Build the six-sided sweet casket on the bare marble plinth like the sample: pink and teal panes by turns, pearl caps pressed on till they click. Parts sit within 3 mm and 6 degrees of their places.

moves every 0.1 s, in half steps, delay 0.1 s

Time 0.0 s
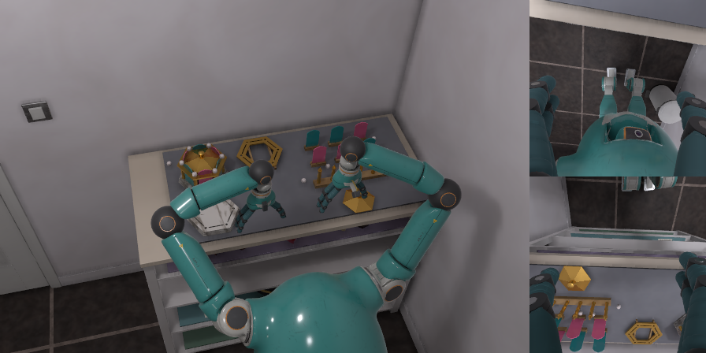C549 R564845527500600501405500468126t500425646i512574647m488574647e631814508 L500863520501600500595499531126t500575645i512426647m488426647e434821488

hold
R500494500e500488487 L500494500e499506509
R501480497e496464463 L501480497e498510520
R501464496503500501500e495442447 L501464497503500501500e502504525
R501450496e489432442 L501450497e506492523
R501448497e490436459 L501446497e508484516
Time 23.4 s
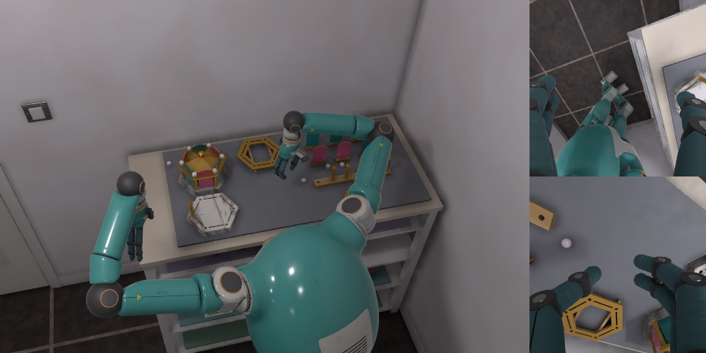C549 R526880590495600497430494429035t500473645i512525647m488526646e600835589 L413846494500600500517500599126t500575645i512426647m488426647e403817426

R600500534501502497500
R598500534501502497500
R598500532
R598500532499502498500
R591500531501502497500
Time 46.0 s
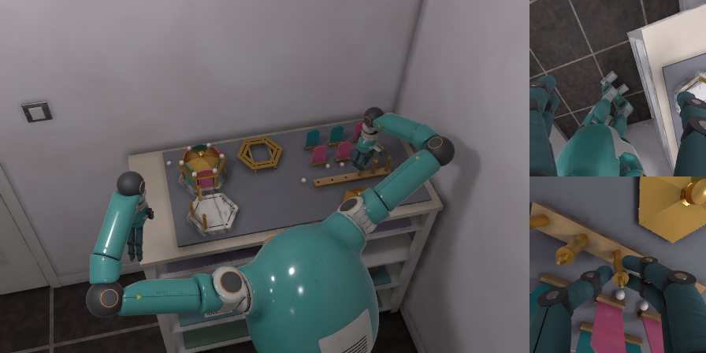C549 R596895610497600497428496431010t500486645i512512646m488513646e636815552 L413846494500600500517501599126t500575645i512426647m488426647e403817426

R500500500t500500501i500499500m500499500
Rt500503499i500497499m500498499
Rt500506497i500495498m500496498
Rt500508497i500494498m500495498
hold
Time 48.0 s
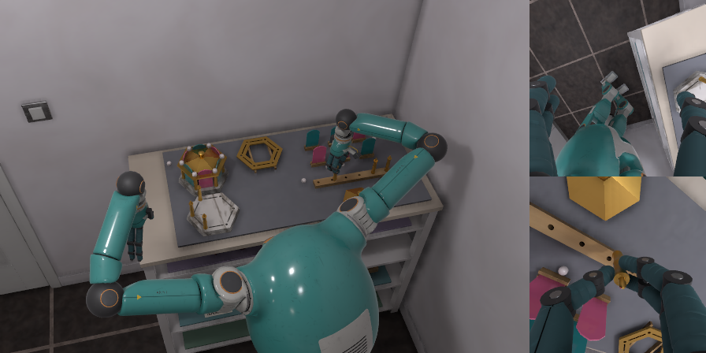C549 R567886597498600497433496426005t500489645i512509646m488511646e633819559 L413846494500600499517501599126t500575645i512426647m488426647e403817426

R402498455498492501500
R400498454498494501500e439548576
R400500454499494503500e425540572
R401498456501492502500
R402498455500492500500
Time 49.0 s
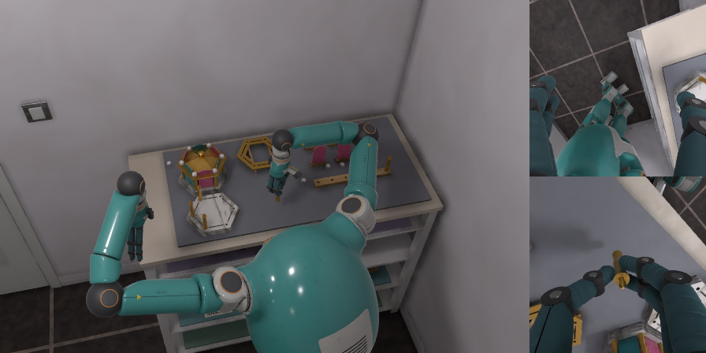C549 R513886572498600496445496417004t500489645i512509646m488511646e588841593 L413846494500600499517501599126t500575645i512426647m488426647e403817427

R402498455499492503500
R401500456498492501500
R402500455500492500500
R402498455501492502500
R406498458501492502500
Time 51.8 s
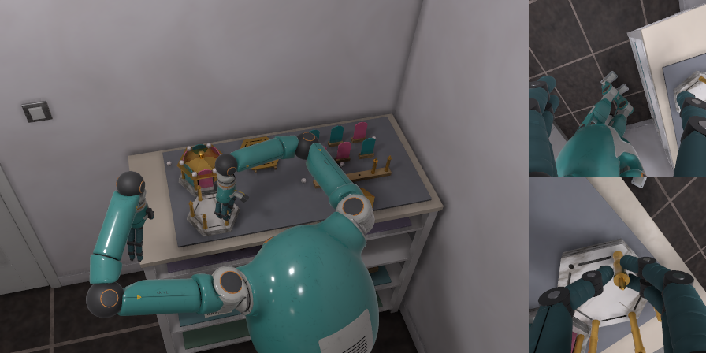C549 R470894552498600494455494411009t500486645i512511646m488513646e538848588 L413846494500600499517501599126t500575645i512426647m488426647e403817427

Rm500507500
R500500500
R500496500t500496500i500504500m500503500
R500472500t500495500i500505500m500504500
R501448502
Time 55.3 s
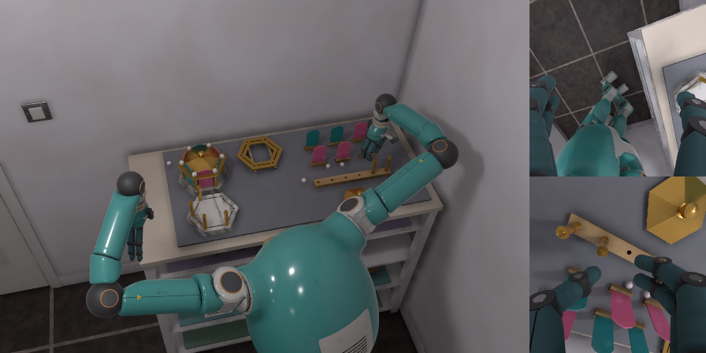C549 R605882613496600496429494430035t500473645i512526646m488525646e638814548 L413846494500600500517501599126t500575645i512426647m488426647e403817426

R510514505
hold
R500500500
hold
R500504500t500503500i500496500m500497500
R499522498t500511500i500489500m500489500
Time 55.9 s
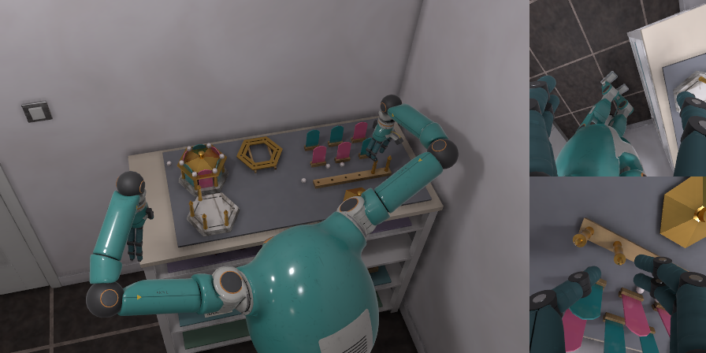C549 R609884615496600497428495431035t500473645i512526646m488525646e638814548 L413846494500600500517501599126t500575645i512426647m488426647e403817426

R501542496499502498500t500511500i500489500
R501546496t500511500i500489500m500489500
R499540498t500502500i500498500m500498500
R499526498t500505498i500496499m500496499
R499512498t500500501i500499500m500499500
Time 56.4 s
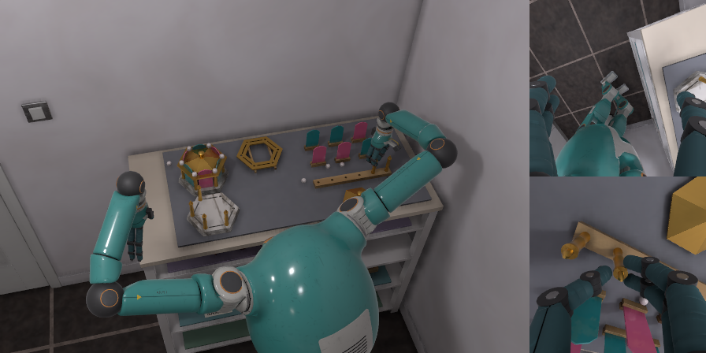C549 R609894614497600496427495431011t500485645i512514646m488513646e638814549 L413846494500600500517501599126t500575645i512426647m488426647e403817426

Rt500503499i500497499m500497499
Rt500505499i500496499m500496499
Rt500508497i500494498m500494498
hold
hold
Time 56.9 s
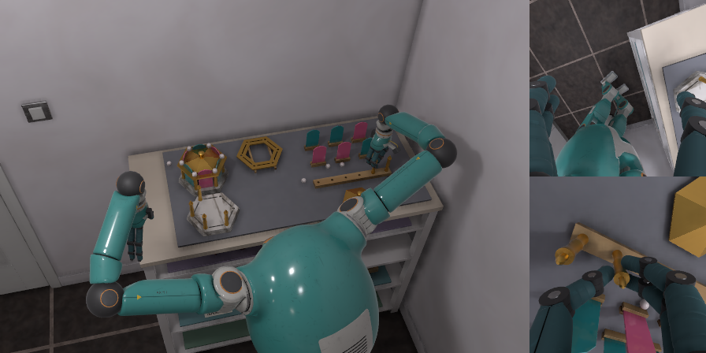C549 R609895614497600496427495431006t500488645i512512646m488511646e637815549 L413846494500600500517501599126t500575645i512426647m488426647e403817426

Ri500495498
hold
hold
R500478500e504502494
R498458501e505500490
R489460499e502498493
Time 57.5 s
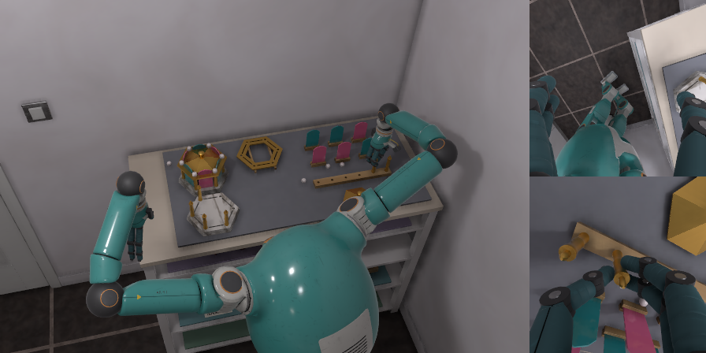C549 R609892614497600497427496431005t500488644i512511646m488511646e638815549 L413846494500600500517501599126t500575645i512426647m488426647e403817426

R475472496
R450484489
R425494485500498500500
R407500481
R398500480
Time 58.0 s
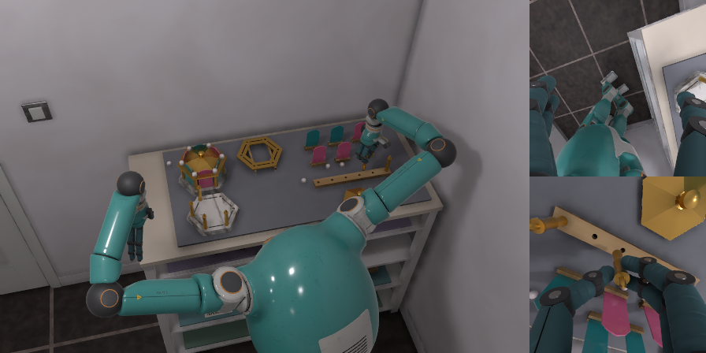C549 R596886611497600497428496431005t500488644i512511646m488511646e637815550 L413846494500600500517501599126t500575645i512426647m488426647e403817427

R394500479498498501500
R394500479
R393500477501498502500
R394498479501498502500
R394498479
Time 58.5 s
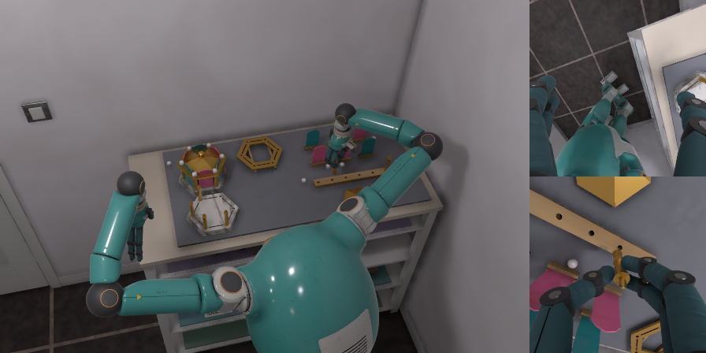C549 R567886605497600497429496430005t500488644i512511646m488511646e632822563 L413846494500600499517501599126t500575645i512426647m488426647e403817427

R394500479498498501500e441542570
R394500479e432536567
R394498479500498500500e422534564
R396500478
R396500478500498500500
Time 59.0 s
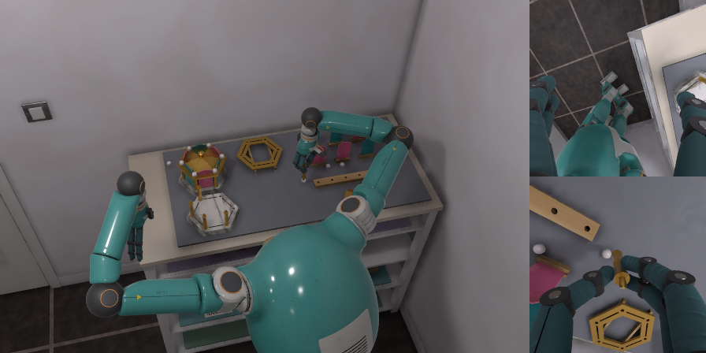C549 R538886599498600497430496429005t500488644i512511646m488511646e614834582 L413846494500600500517501599126t500575645i512426647m488426647e403817427

R394500479
R394500481501498502500
R396500478
R396498478498498501500
R394498481
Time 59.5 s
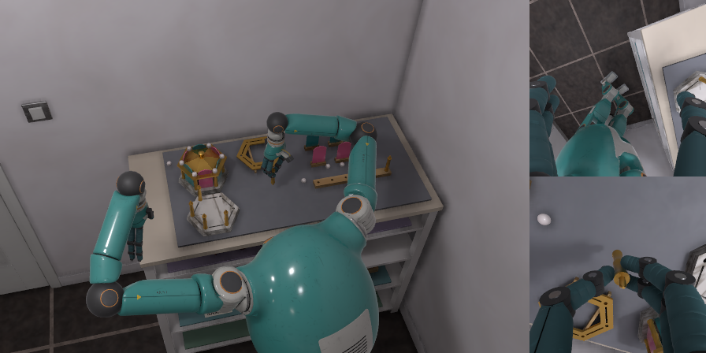C549 R509886593498600497431496427005t500488644i512511646m488511646e587841594 L413846494500600499517501599126t500575645i512426647m488426647e403817427

R394500479501498502500
R394500479
R396498478501498502500
R396498480
R399500481500498500500
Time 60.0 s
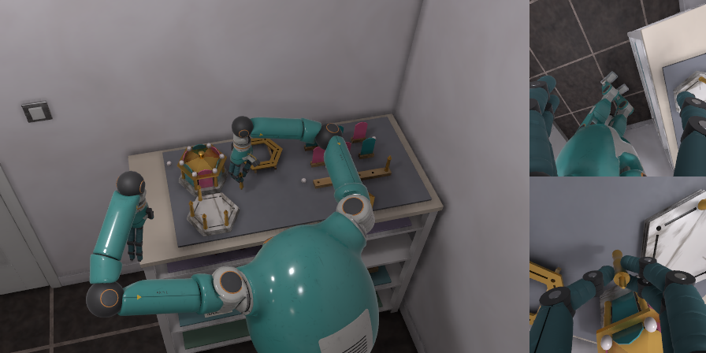C549 R480885587497600496433495426005t500488644i512511646m488511646e558842594 L413846494500600499517501599126t500575645i512426647m488426647e403817427

R416500484
R436500486501498502500
R466500493
R491500499
hold
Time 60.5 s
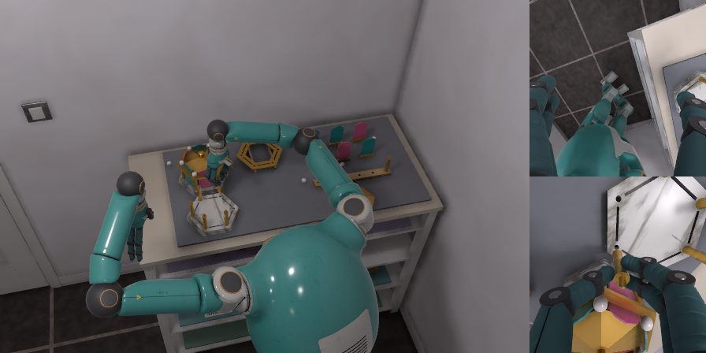C549 R463886583498600496433495425005t500488644i512511646m488511646e538842587 L413846494500600499517501599126t500575645i512426647m488426647e403817427

hold
R502510499501500502500
R504518499499500503500
R504522499
R502524499
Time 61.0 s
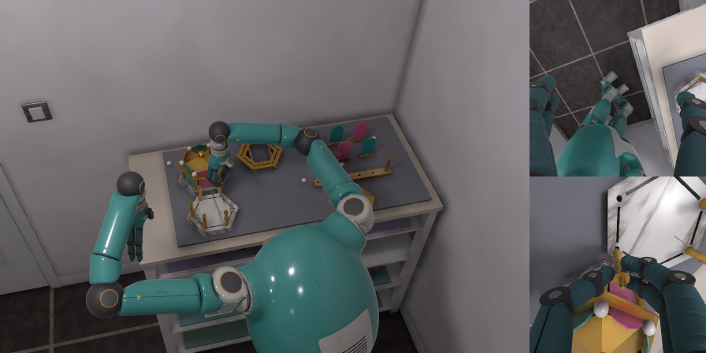C549 R463888583496600496434494425005t500488644i512511646m488511646e539843588 L413846494500600500517501599126t500575645i512426647m488426647e403817426

R501526497
R499526498
R500522500
hold
Ri500493498
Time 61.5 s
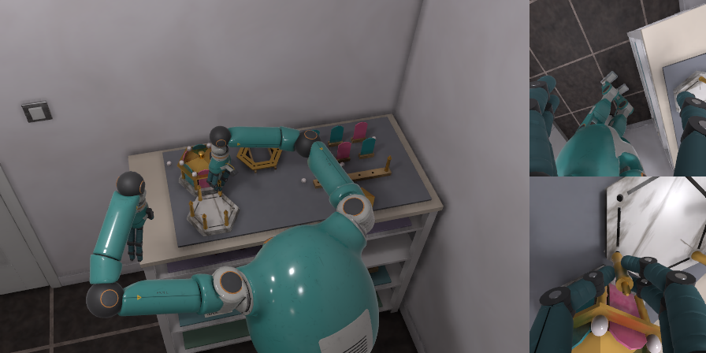C549 R463893583496600496434494425004t500489644i512512646m488509645e540846588 L413846494500600500517501599126t500575645i512426647m488426647e403817426

hold
R503504501
R501490502
R500472500
R499460498
R500462500
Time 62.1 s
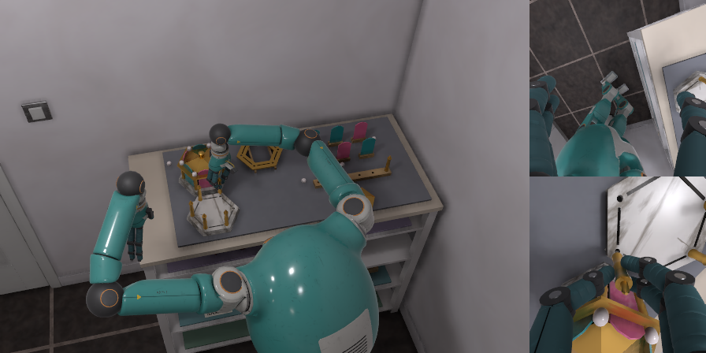C549 R463889583496600495434494425004t500489644i512511646m488509645e540844588 L413846494500600499517501599126t500575645i512426647m488426647e403817427

R500476500
hold
hold
hold
R498512501496500499500
R496522501491500499500
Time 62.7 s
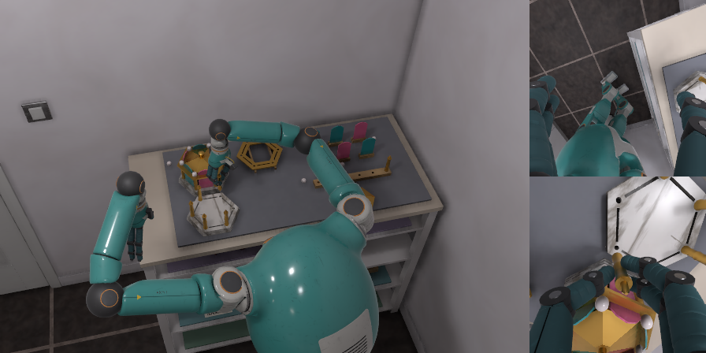C549 R463885583496600495434494425004t500489644i512511646m488509645e539842588 L413846494500600500517501599126t500575645i512426647m488426647e403817427

R499518503
R501506502
R500500500500500500500
hold
R500502500
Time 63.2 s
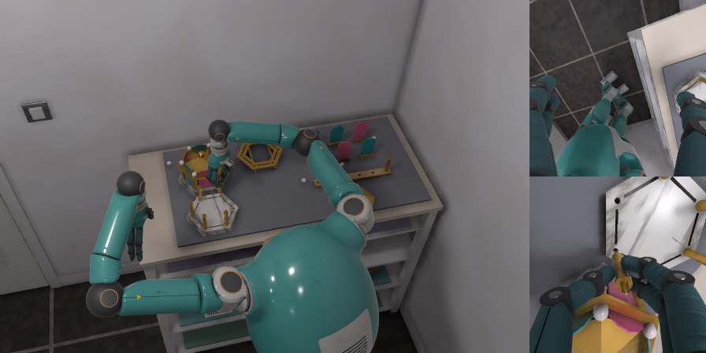C549 R463888583497600491434491426004t500489644i512511646m488509645e539844588 L413846494500600500517501599126t500575645i512426647m488426647e403817426

R500510500
R502518499
R502522499
R500524500
R500526500i500493497m500499500
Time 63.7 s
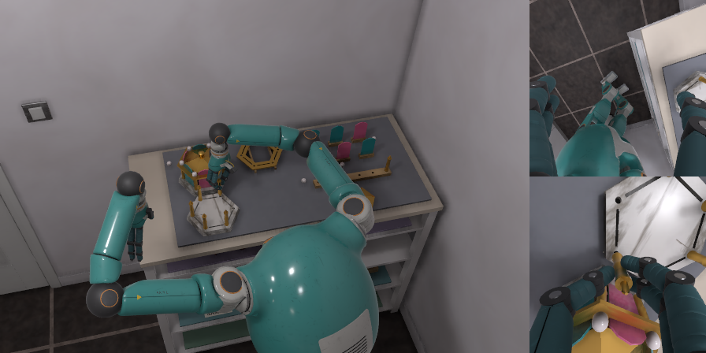C549 R463892583497600491434492426004t500489644i512511646m488509645e539845588 L413846494500600500517501599126t500575645i512426647m488426647e403817426

R500526500
R500518500
hold
hold
R500502500499500498500
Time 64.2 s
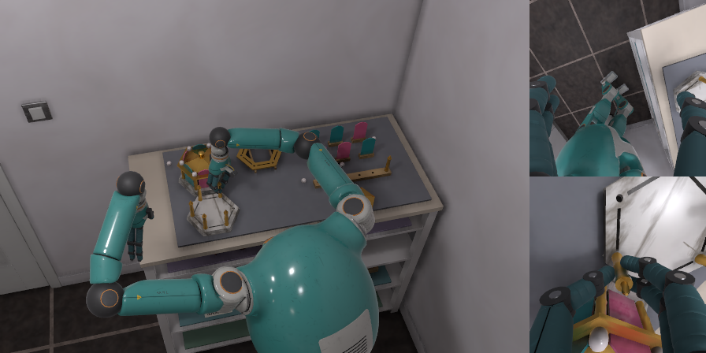C549 R463896583497600492434492426004t500489644i512511646m488509645e539848588 L413846494500600500517500599126t500575645i512426647m488426647e403817426

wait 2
R500504500t500504499i500495498
Rt500501500i500498500m500499500
Rt500499500i500501500m500501500
Rt500498500i500502500m500503500
Rt500497500i500503500m500504500
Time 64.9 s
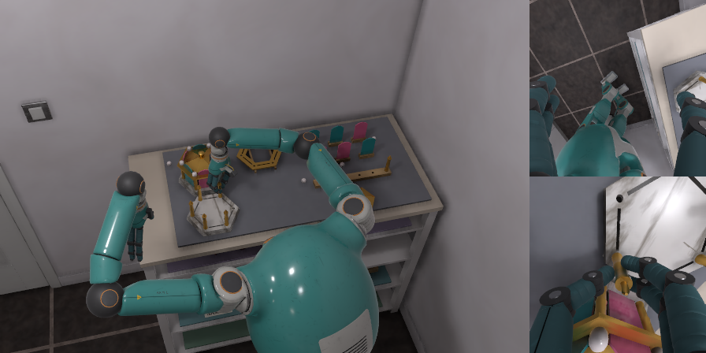C549 R463896583497600491434492426005t500488645i512512646m488509645e539848588 L413846494500600500517501599126t500575645i512426647m488426647e403817426

Rt500496500i500504500m500505500
Rt500492500i500509500m500511501
R500500500t500492500i500507500m500509501
Rt500494501
R500494500t500495501i500505501m500505501
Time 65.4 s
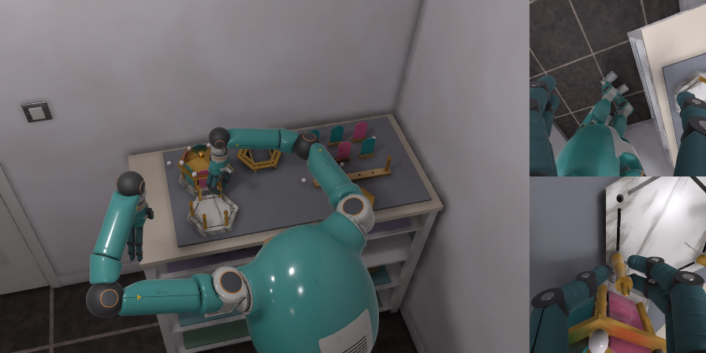C549 R463897583498600491434492426022t500480645i512520646m488519646e539848588 L413846494500600500517501599126t500575645i512426647m488426647e403817426

R500468500t500495501i500505501m500505501
R503440501t500496500m500504500
R511432502500498500500i500502500
R525442506500494500500
R546460512500482500500
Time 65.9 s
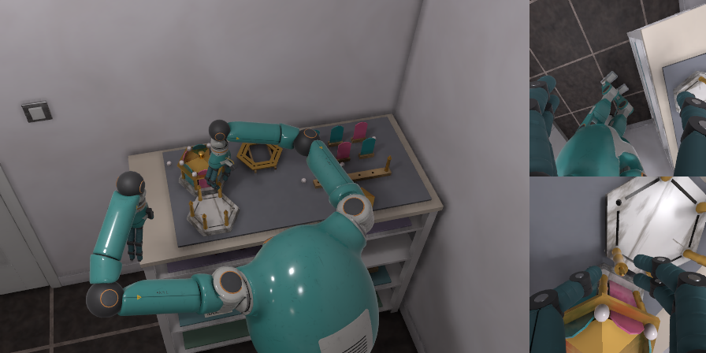C549 R464886583498600491434492425034t500474646i512525647m488525647e539843588 L413846494500600500517500599126t500575645i512426647m488426647e403817426

R568478515500472500500
R588492517500466500500
R599498519501464502500
R602500520501462502500
R602500520500462500500
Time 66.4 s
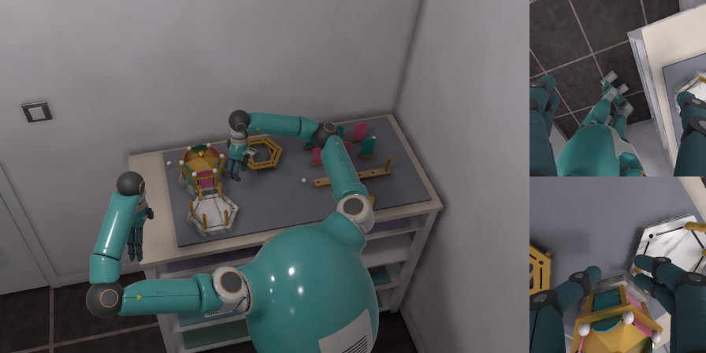C549 R484880588499600492455492411035t500473645i512525647m488525646e557841594 L413846494500600500517500599126t500575645i512426647m488426647e403817426

R602502520500462500500
R603502522500462500500
R602502520500464500500
R600500521500464500500
R600500521500462500500
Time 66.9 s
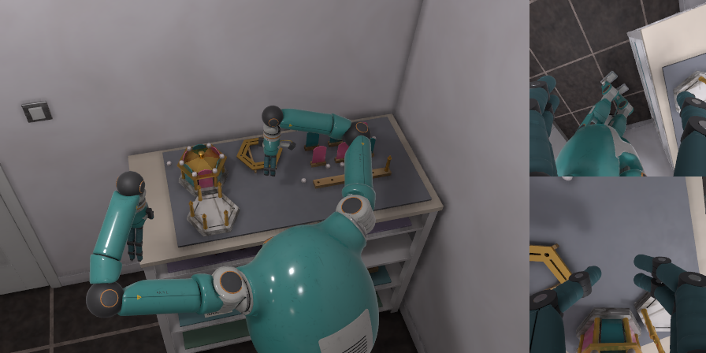C549 R512881594501600492489492401035t500473645i512525647m488525646e584841594 L413846494500600500517500599126t500575645i512426647m488426647e403817426

R602502520502462499500e591478469
R602502520502462499500
R602500520500462500500
R601502523500462500500
R601500523501462502500
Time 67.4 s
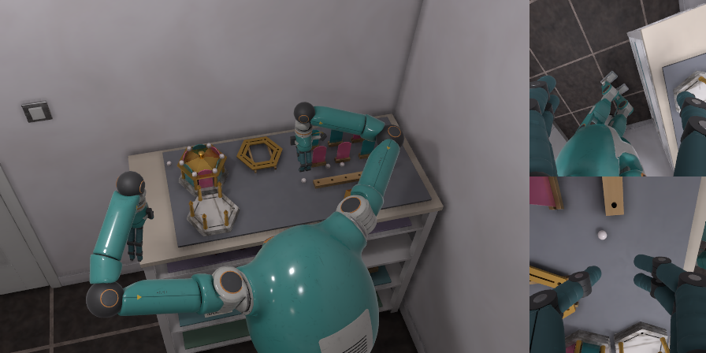C549 R540881600503600493525493403035t500473645i512525647m488525646e610836585 L413846494500600500517500599126t500575645i512426647m488426647e403817426

R602500520501462502500
R602500520502462499500
R602502520502462499500
R603502522500462500500
R603500522501462502500
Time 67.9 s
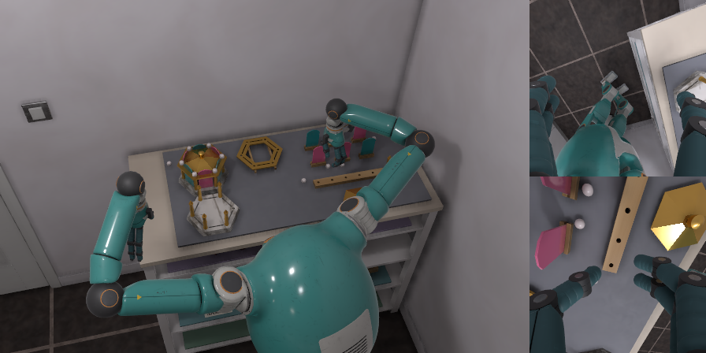C549 R568881606504600495557494418035t500473645i512525647m488525646e629825568 L413846494500600500517500599126t500575645i512426647m488426647e403817426

R602500520503462501500
R602500520502462499500e522470446
R603500522500462500500
R603500522501462502500
R600502521500462500500
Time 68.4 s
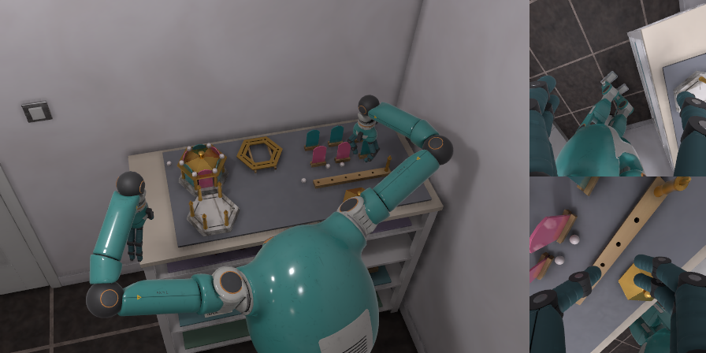C549 R596882612504600497582495443035t500473645i512525647m488525646e636815552 L413847494500600500517501599126t500575645i512426647m488426647e403817426

R593502519500464500500
R582504517500468500500
R559512512502478499500
R534518506502488499500
R513512502499494498500
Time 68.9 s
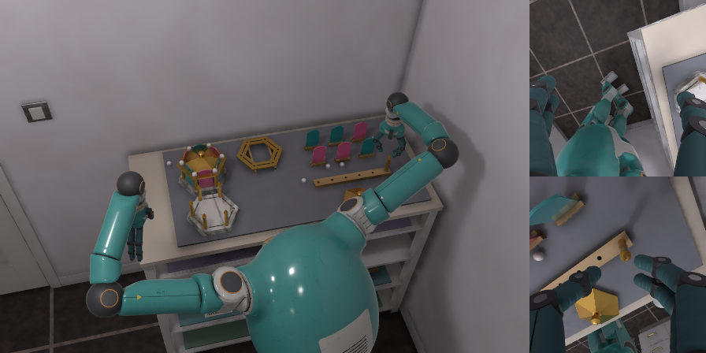C549 R620883617504600498595496469035t500473645i512525647m488525646e638812547 L413846494500600500517500599126t500575645i512426647m488426647e403817426

hold
hold
R500504500t500501500i500499500
R500522500t500509500i500490500m500491500
R499542498t500512500i500488500m500489500
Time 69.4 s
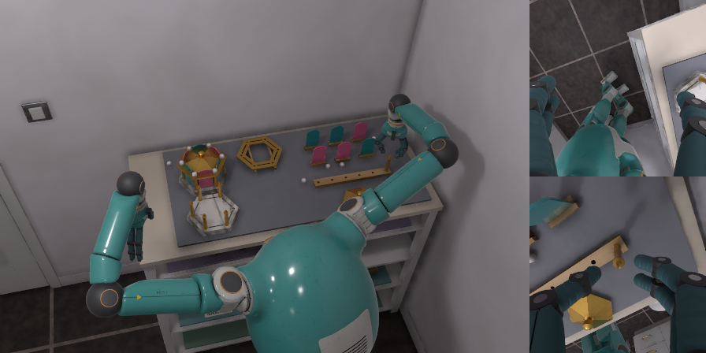C549 R621885617504600498596495472035t500473645i512525647m488525646e638812547 L413846494500600500517501599126t500575645i512426647m488426647e403817426

R499546496t500512500i500487500m500488500
R499536498503500501500t500502499i500498499m500499499
R500522500t500505498i500495498m500496499
R500510500t500501500i500499500m500500501
Rt500504500i500496500m500497500
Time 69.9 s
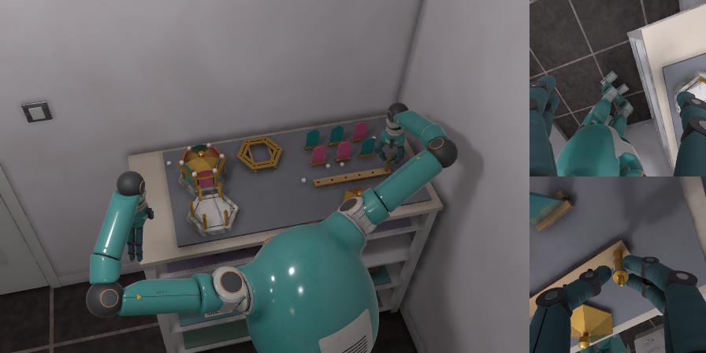C549 R621894617504600499596496472013t500485645i512514646m488515646e637813548 L413846494500600500517501599126t500575645i512426647m488426647e403817426

R500502500t500506499i500495499m500495499
Rt500502500i500499500m500497500
Rm500499500
Rt500503499i500498499m500496499
Rt500507497i500495498m500494497
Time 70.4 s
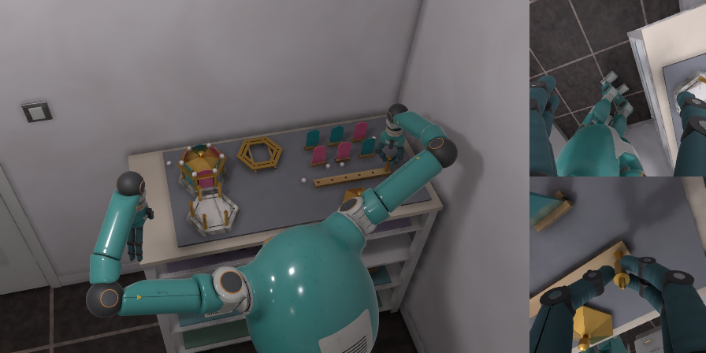C549 R621895617504600499596496472007t500488645i512511646m488513647e637813548 L413846494500600500517501599126t500575645i512426647m488426647e403817426

hold
Rt500507497i500494498m500494498
Ri500495499
Ri500496499m500493498
R500496500i500497499
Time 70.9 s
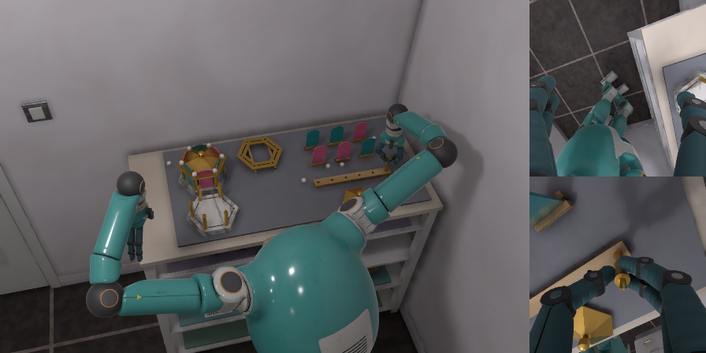C549 R621895617504600499596496472004t500489644i512508646m488513646e637813548 L413846494500600500517501599126t500575645i512426647m488426647e403817426

R500478500
R497458499e505500490
R488460496500498500500
R473472490500492500500
R446486483500486500500
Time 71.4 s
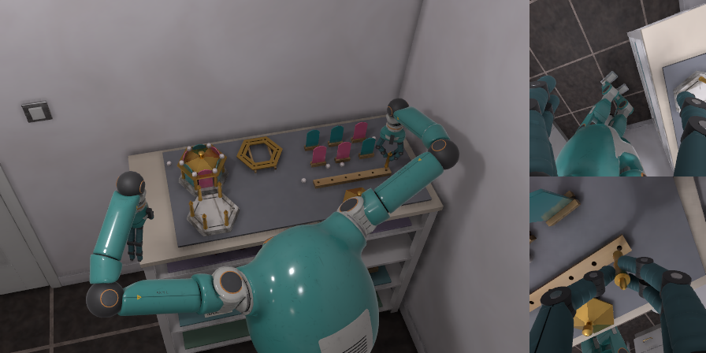C549 R619888616504600499596496473004t500489644i512508646m488512646e638813547 L413846494500600500517501599126t500575645i512426647m488426647e403817426

R422494476498480501500
R405498469498474501500
R398500467500472500500
R395500466500470500500
R395500466498470501500
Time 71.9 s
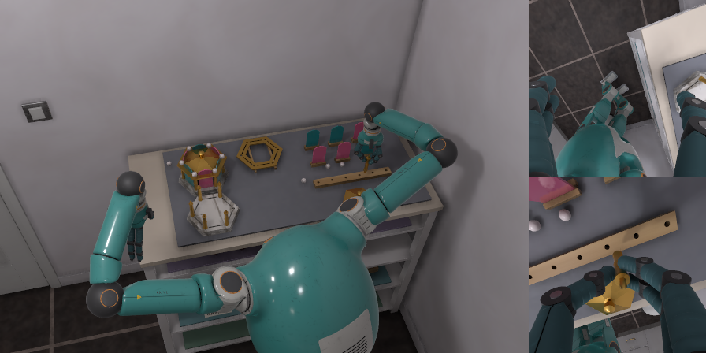C549 R596886608505600500600495495004t500489644i512508646m488512646e637813548 L413846494500600499517501599126t500575645i512426647m488426647e403817426

R394500466498472501500
R395500466500472500500
R395498464501472502500
R395498466499472503500
R395500466498472501500
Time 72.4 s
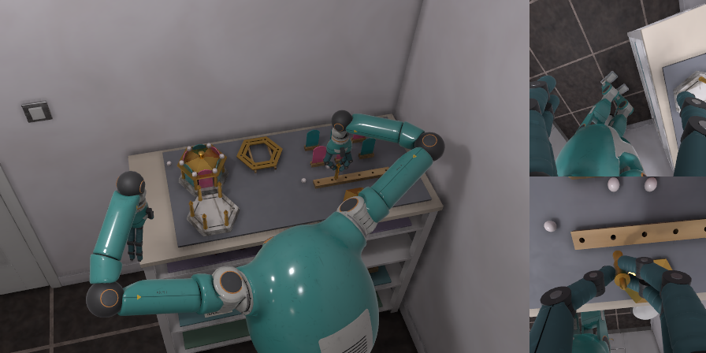C549 R567886598504600502597495523004t500489644i512508646m488512646e632821562 L413846494500600499517501599126t500575645i512426647m488426647e403817426

R395500466498470501500e435554581
R394498466498470501500e421544578
R394498466500472500500
R395500466500472500500
R395500466500472500500
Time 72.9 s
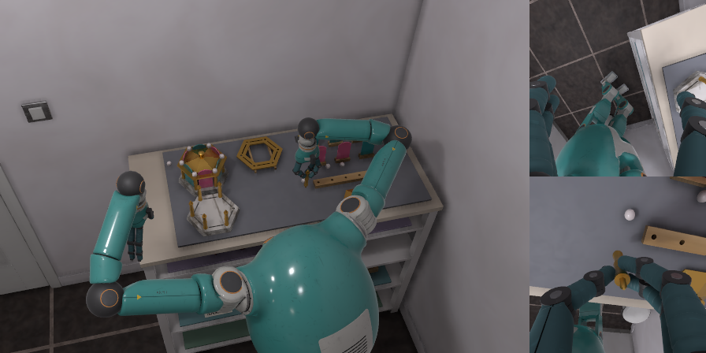C549 R538886589504600503587495548004t500489644i512508646m488512646e613834583 L413846494500600500517501599126t500575645i512426647m488426647e403817427

R395500466499472503500
R395500466499470503500
R395500466500470500500e386510524
R395498466500472500500e388488513
R395498466501472502500e391486503
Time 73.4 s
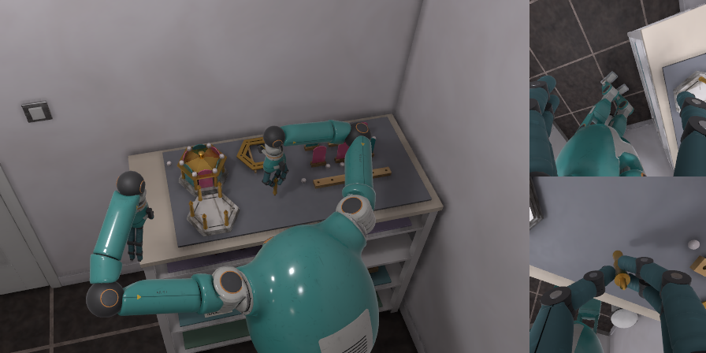C549 R509885579504600503571495570004t500489644i512508646m488512646e582842594 L413846494500600499517501599126t500575645i512426647m488426647e403817427

R395500466501472502500e391496497
R395500466501472502500
R400498466501472502500
R415496474501476502500i500498499m500492497e421480478
R438500479499482503500e445474481
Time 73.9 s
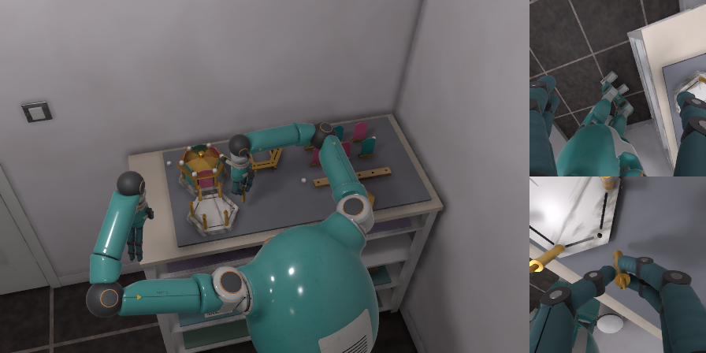C549 R481885570503600504550495587004t500489644i512508646m488512646e552840592 L413846494500600500517501599126t500575645i512426647m488426647e403817427

R467500490
R490502497500498500500
hold
hold
R500510500502500499500
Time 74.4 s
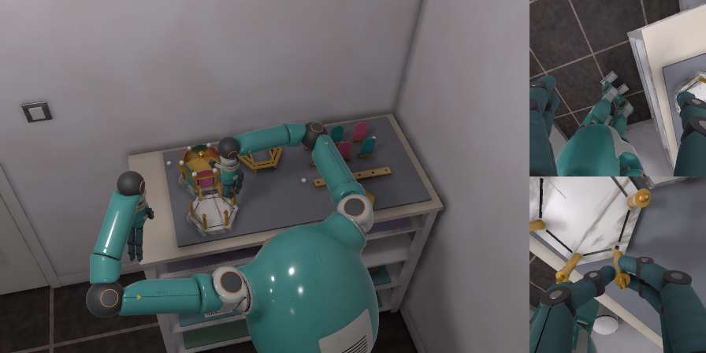C549 R475885568502600504545495589004t500489644i512508646m488512646e544837589 L413846494500600499517501599126t500575645i512426647m488426647e403817427

R498518501506500498500
R497524499
R497524499502500499500
R500526500
R500526500
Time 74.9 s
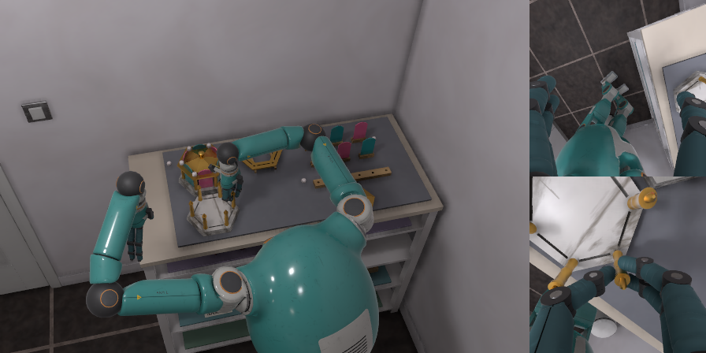C549 R475890568503600507545492589004t500489644i512508646m488512646e543839589 L413846494500600500517501599126t500575645i512426647m488426647e403817427

R500518500
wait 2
R500502500t500505498i500498500m500494498
R500504500t500502499i500499500m500498499
Rt500499500i500501500m500501500
Rt500498500i500502500m500502500
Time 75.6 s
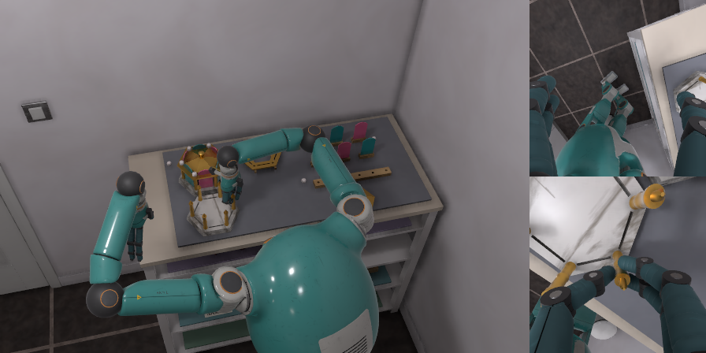C549 R475893568503600507545492589005t500489644i512508646m488513646e543841589 L413846494500600500517501599126t500575645i512426647m488426647e403817427

Rt500497500i500504500m500503500
Rt500496500i500505500m500504500
Rt500491500i500513500m500509500
Rt500492501i500510501m500507500
Rt500494501m500504500
